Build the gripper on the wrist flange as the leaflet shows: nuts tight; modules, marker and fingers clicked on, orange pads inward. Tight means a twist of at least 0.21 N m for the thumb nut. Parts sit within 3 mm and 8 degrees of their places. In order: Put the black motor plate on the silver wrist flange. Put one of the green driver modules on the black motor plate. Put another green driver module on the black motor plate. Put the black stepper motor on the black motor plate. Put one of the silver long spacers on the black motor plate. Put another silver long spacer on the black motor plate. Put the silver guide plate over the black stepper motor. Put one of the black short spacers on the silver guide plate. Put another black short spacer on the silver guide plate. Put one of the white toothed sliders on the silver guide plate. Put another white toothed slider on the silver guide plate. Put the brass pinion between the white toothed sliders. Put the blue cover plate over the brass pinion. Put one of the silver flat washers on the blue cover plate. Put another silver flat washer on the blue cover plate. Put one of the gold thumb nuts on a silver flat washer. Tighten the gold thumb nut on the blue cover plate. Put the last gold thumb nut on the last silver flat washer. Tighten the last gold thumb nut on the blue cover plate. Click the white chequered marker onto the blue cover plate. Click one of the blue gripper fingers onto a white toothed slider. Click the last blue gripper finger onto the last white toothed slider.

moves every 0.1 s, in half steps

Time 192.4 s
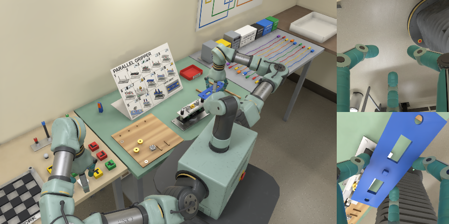C543 R567744561501600501568500427066t500454646i532522646m467522646e631692528 L432707393500600500556500583050t500533647i529484647m471483646e440668326

R357496412499506503500
R373500421499506503500
R392506432
R418514448500504500500
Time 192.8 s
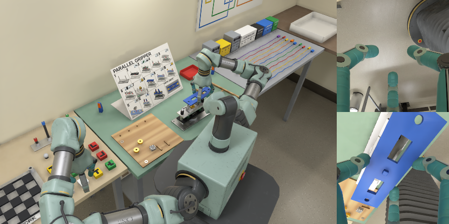C543 R548744549500600501566501425066t500454646i532522646m467522646e617703539 L432707393500600500556500583050t500533647i529484647m471483646e440668326

R443520463
R467518478500502500500
hold
Ri495493498
